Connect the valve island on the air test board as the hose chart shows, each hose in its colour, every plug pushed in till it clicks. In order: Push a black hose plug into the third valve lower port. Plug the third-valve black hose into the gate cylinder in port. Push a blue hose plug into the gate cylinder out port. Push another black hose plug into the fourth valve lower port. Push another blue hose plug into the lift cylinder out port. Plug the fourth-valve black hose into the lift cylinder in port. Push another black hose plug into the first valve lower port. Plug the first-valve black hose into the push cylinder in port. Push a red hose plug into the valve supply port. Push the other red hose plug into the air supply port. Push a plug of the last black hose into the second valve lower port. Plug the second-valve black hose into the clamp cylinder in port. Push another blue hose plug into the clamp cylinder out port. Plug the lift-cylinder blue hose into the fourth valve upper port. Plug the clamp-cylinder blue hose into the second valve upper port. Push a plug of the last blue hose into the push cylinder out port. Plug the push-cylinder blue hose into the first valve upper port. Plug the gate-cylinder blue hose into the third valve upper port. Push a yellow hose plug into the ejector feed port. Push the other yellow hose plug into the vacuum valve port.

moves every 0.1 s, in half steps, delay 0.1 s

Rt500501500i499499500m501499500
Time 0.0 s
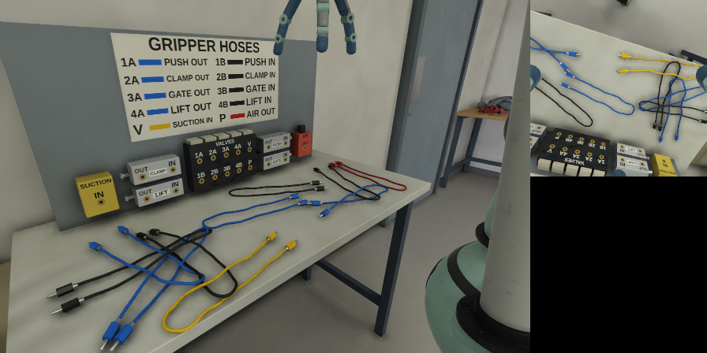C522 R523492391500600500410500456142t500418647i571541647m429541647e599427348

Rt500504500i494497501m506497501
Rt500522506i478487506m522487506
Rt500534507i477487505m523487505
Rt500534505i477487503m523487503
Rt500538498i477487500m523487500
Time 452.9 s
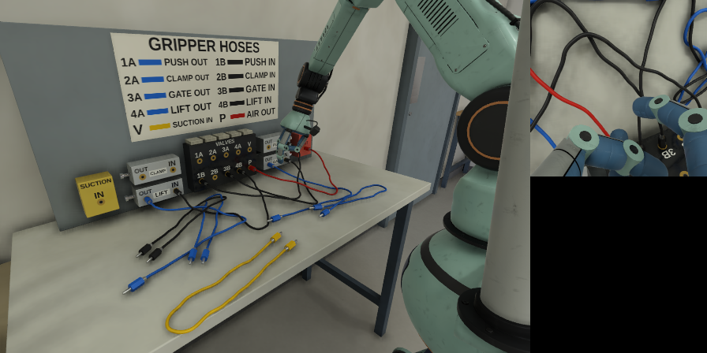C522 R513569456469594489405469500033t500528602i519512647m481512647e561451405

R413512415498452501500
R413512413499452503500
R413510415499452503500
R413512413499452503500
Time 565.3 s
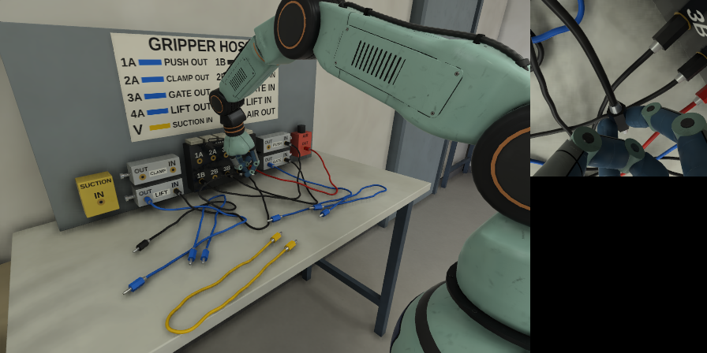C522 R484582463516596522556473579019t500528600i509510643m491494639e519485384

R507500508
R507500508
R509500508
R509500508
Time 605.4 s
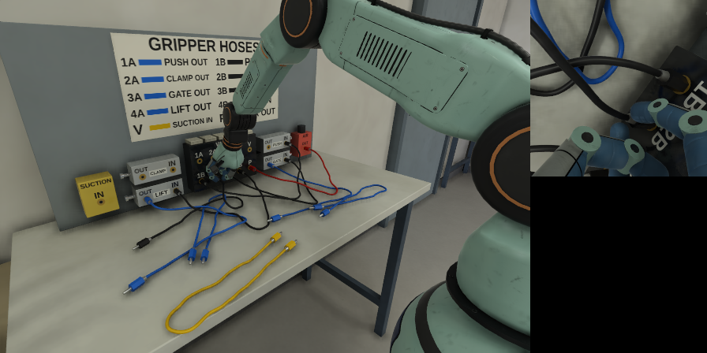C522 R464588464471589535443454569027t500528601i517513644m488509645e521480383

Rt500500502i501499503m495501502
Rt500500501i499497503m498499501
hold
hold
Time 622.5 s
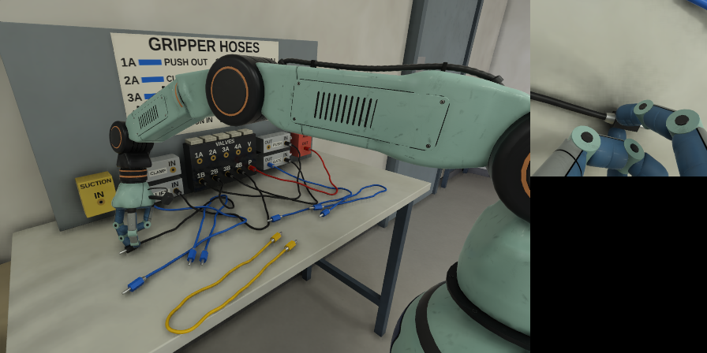C522 R421599392496597474431479431022t500527600i510503641m483508647e492509364

Ri506503499m493503501
Rt500501501i509505501m492502502
Ri509505502m494501503
Rt500501502m497499502
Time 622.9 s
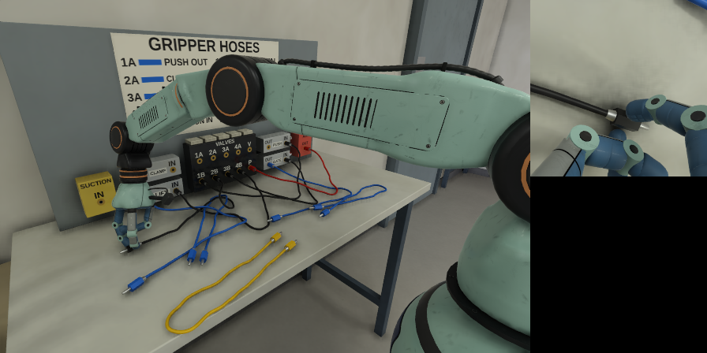C522 R421599392496597474431479431031t500528600i518508641m480510646e492509364

Rm500497502
Rm501496502
Rt500500501m502496502
Rm502496501
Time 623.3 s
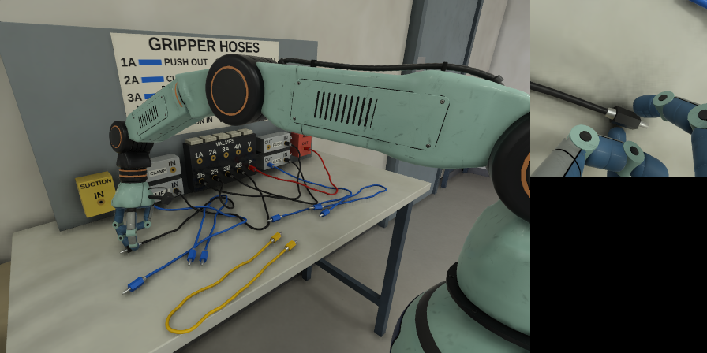C522 R420598392496597475431479431033t500529602i522510642m481509648e492509364

Rm501496499
Ri500500501m500497498
R502506499500500500500m495500499
R503504501504500507500m493502499
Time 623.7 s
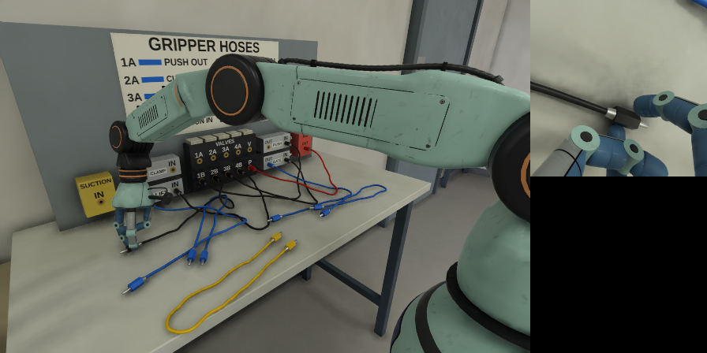C522 R420598392496597475431479431032t500528603i523510643m483507647e492509364

R506502504509502514500m493503499
R508502506510504518500m492505501
R508504506509502516500m496504501
R505502503505500509500i499500502m502502501
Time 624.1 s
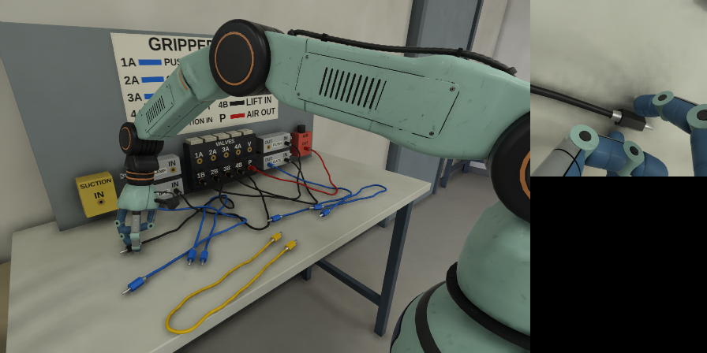C522 R421599393485597481432476431037t500529602i523510643m476511646e494498364

Rm505500500
Rm506498500
Rm506497500
Ri493498501m507497500
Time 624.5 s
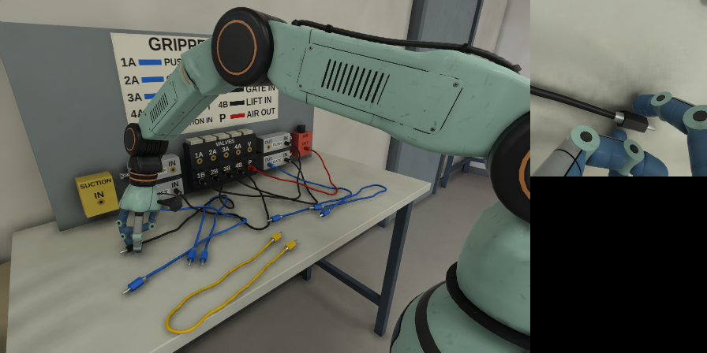C522 R422599394483597482433475430034t500528602i522510645m480511647e495494364

Ri488496496m500501499
Ri486494494m507496500
Ri487493493m513492493
Ri488493492
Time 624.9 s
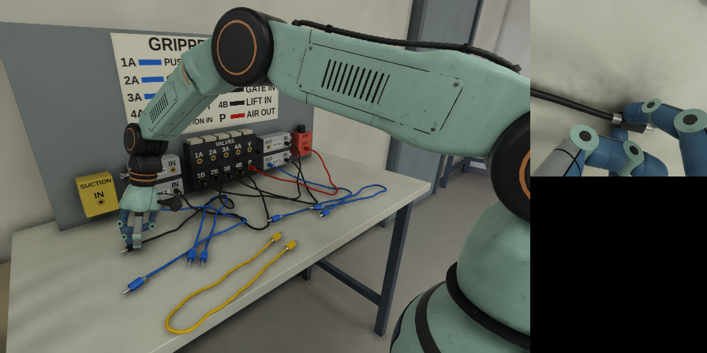C522 R422599394483597482433475430024t500528603i512506642m484509647e495494364

Ri487495492
Rm511498496
Ri487499493
Rm511500496
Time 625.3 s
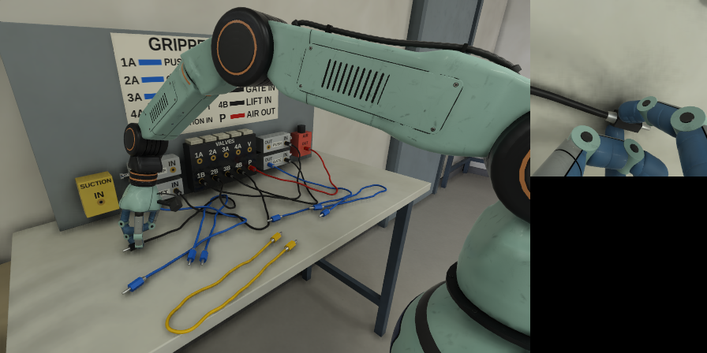C522 R422599394483597482433475430021t500528603i512502641m486504646e495494364

Rt500499497
hold
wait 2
R500494500t500500501
R500486500t500501502
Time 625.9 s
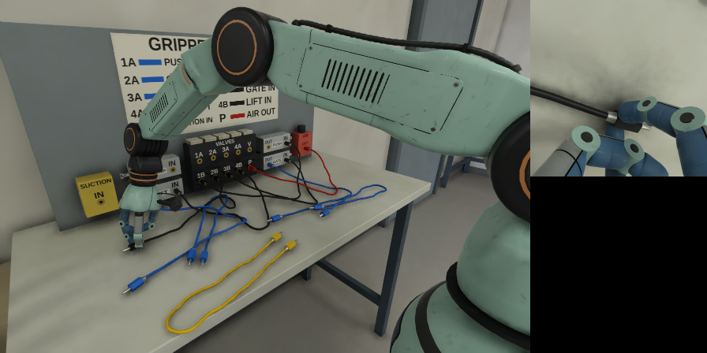C522 R422599394483597482433475430020t500527600i512502641m486504646e495494364

R500476500
R500472500t500501502
R500480500
hold
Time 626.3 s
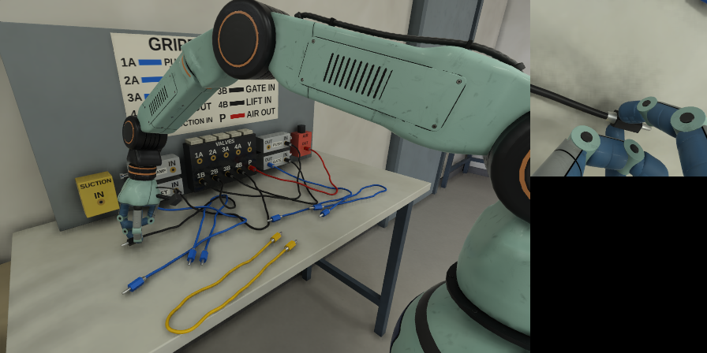C522 R422595394483597482433475430021t500528602i512502641m485504646e496491364

hold
hold
Rt500499498i484497493m518494490
Rm519493489
hold
